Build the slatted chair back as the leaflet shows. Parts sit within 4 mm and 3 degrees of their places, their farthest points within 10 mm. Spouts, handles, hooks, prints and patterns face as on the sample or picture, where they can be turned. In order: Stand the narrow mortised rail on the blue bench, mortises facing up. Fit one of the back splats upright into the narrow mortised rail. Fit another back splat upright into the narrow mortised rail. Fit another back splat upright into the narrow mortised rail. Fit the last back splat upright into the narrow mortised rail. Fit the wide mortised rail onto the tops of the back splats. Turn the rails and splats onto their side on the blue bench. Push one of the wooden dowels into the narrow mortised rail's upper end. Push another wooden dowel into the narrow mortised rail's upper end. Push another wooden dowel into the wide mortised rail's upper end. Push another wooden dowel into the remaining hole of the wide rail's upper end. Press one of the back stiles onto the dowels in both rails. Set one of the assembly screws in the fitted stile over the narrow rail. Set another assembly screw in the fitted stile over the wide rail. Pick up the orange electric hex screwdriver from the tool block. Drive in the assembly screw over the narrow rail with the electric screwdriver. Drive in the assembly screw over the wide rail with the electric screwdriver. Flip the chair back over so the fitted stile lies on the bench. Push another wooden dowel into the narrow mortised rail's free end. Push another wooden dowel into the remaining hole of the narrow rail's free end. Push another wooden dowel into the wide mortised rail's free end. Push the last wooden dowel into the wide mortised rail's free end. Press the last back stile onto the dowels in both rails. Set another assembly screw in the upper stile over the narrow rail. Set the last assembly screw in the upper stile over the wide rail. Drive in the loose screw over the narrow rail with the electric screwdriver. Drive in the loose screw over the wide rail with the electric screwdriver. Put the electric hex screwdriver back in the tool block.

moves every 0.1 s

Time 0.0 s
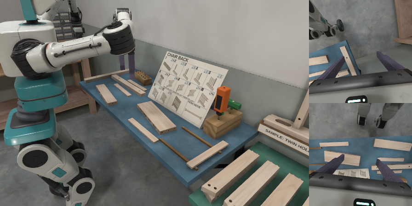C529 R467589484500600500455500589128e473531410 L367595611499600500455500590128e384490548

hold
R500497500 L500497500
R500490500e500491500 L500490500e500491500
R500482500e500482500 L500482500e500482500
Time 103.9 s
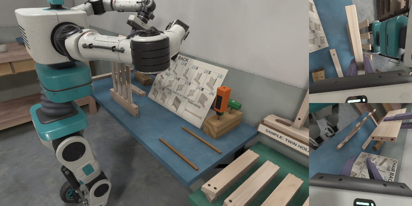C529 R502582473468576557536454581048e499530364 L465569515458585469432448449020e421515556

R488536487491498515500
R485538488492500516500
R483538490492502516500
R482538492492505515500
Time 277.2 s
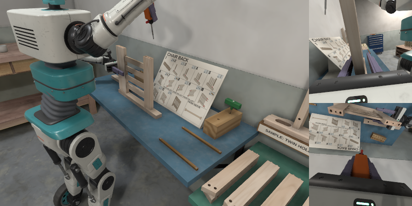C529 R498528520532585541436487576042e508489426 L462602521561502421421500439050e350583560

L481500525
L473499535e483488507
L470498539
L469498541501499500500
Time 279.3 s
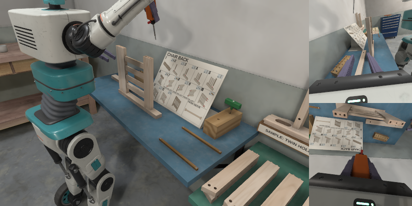C529 R502528514534585539440487579042e507488421 L431597575576528441437505422050e322561567

B500500447
L501500499 B500500437
R500499499 B500500431
L501500500 B500500429
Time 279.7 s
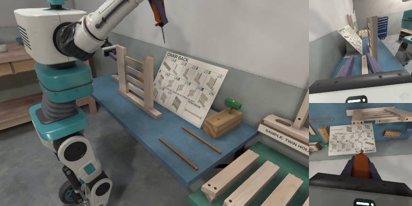C529 R512528490541585532457487589042e499489400 L455597564562528427423505436050e345561578

B500500429
B500500432
B500500438
B500500448
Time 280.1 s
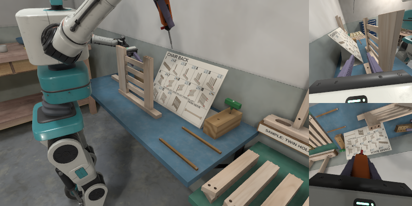C529 R517528465546585523476487596042e486489378 L476597549546528416412505453050e372561584

L499499501 B500500459
B500500472
R499499501 L499500501 B500500487
R499499502 L499500501
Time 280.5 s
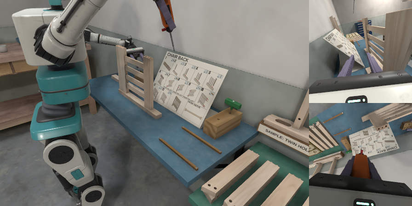C529 R518528456548585520483487598042e479489370 L483597543540528413409505459050e384561586

hold
L499500501
hold
hold
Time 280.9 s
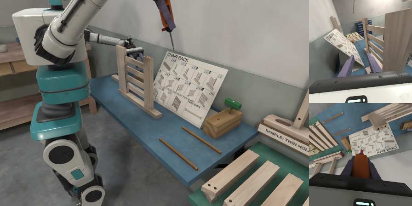C529 R518528457548585520482487598042e479489371 L482597544541528413409505459050e384561586

R500499500
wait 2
R504494486498499500500 L499503506504500502470
R509489472495498501500 L498507512509500505500
R512485462494498502500 L497510515513500507500
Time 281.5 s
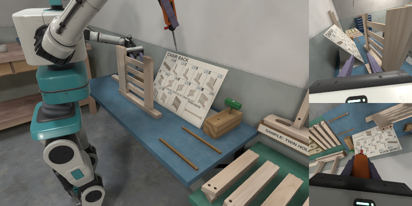C529 R520525449547587517481492598042e479490368 L482599547539538416409504459050e384559586

R514484456493498501500 L497512517514499508500
R515483454492498501500e492504484 L496512520515499508500
R515482454491498502500e492502487 L496512521516499508500
R514483457492498502500e494502490 L496512521516499509500
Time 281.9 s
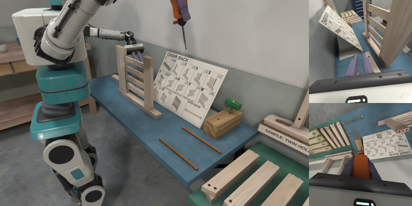C529 R527518429544589509477502597042e476492361 L480605556534560428409502459020e384554588

R513486463493498501500e495502492 L496512521516500509500
R510489472495498500500 L496511521516500508500
R506492481496499500500 L496511522516499508500
R503495490 L496511522516499508500
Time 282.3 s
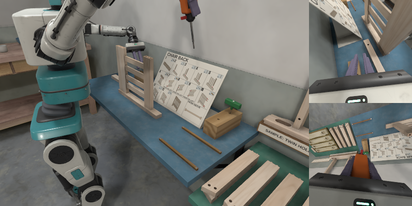C529 R531514417543590504474508596042e475493358 L478610565526580445409500458020e387550588

L496510522515499508500
L495510522515498508500
L495510522516498508500
L495510522516499508500
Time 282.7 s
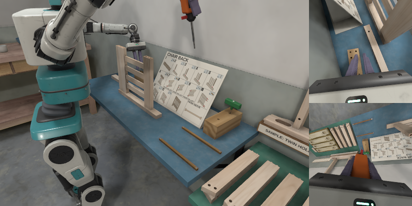C529 R531514417543590503475509596042e475493358 L476614575516593466410499456020e390548588

L496509523516499508500
L496509523516499508500
L496508522516499507500
L495508521515499507500
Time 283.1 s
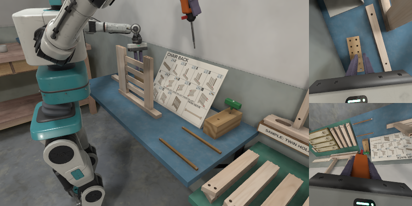C529 R531514417543590503475509596042e475493358 L474618585505599489411500454020e395547588

L496509518513499506500
L498511512508499504500
L499513505504500502500
L499509502
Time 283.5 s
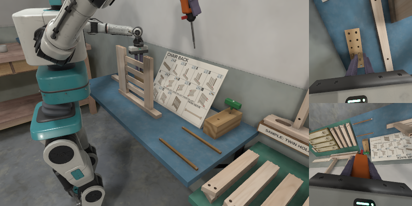C529 R531514417543590503475509596042e475493358 L473622590500600500411500454020e399547587

hold
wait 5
R500499501
hold
hold
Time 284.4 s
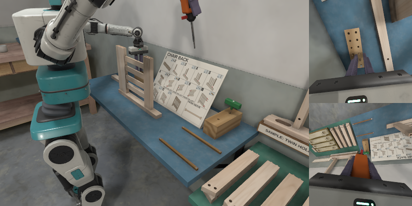C529 R531514418543590503475509596042e475493358 L473623590500600500411500454020e399548587

hold
L502508499
L503514499
R500499500 L503515499
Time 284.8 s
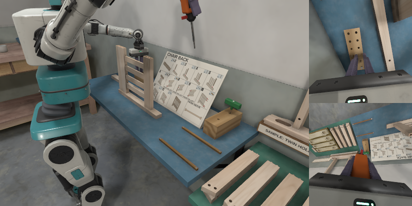C529 R531514418543590503475509596042e475493358 L474627589499600500411500454020e400549586

L504512499500499499500
L502507499
hold
L500500500
L500500500500500500480
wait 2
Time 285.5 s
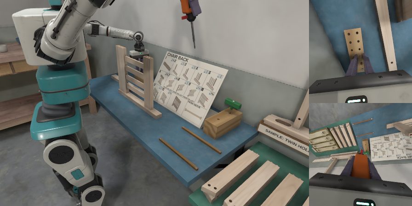C529 R531514417543590503475509596042e475493358 L475629589500600500412500453020e401550586

hold
hold
hold
hold
hold
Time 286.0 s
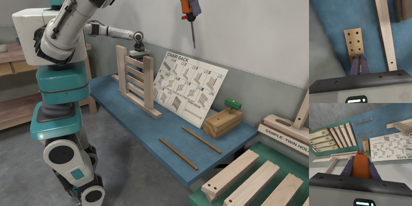C529 R531514417543590503475509596042e475493358 L475629589500600500412500453006e401550586

L500485500
L500471499
L500465493
L501465486499500501500e503486501
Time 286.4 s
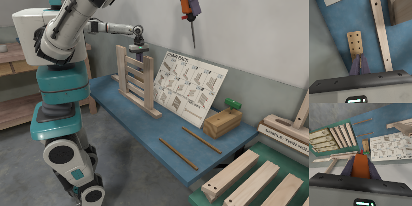C529 R531514417543590503475509596042e475493358 L475619588501600500412501453006e400547587

L503463476e508485500
L504462467498500502500
L504463462498500502500
L505464460497499502500
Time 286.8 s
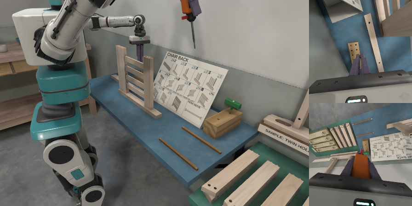C529 R531514417543590503475509596042e475493358 L477601572498600498412498453006e404541586

L505467458497499501500
L504469456496499501500
L503470455496499501500
L503471454496499501500
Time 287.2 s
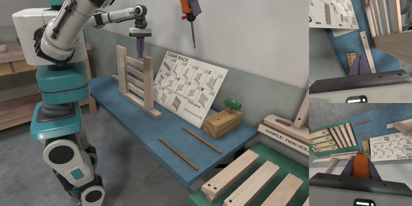C529 R531514418543590503475509596042e475493358 L479587553497600493413494451006e411537583

L503473453497499500500
L503474453497499500500e518482490
L502475453496499500500e519477488
L502475453e520481486
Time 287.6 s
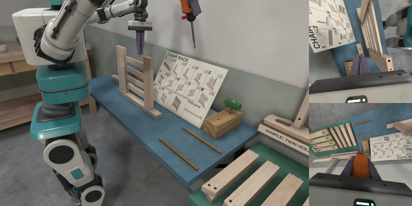C529 R531514417543590503475509596042e475493358 L480575532497599488414492450006e420530579

L502476452497500500500e523486483
L503476452498500499500e523486481
L504476453
L505477453
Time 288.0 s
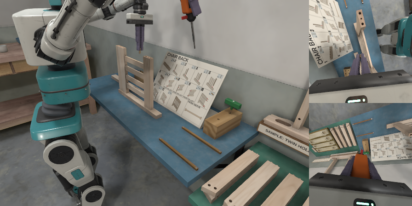C529 R531514418543590503475509596042e475493358 L482565510498599486414492451006e430523570

L507478452500500499500e522472470
L510479453502500499500e521469465
L515481454504501498500e523474458
L519485456505502498500
